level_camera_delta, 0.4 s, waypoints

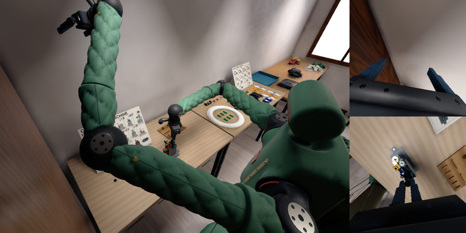R 37 770 794, 0 100 0, -32 0 95, 14. L -406 163 763, -85 47 24, 38 24 89, 110. Base. Camera 950, 4 60 80, 100 -6 0

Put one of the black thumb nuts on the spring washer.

R500502501500499500497 L500500500500500500500 B500500500
